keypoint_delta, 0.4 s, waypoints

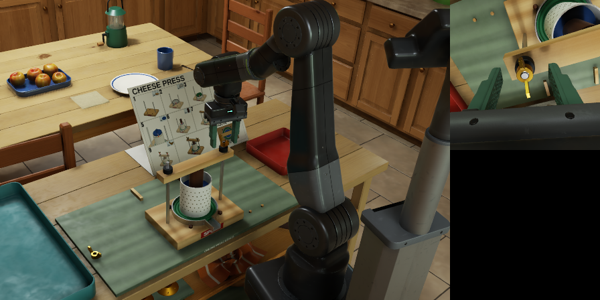R 42 788 1286, 0 100 0, -90 0 -45, 56. Base. Camera 1044, 3 54 84, 100 -6 0

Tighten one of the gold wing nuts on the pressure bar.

R500500500450500475550501524 B500500500
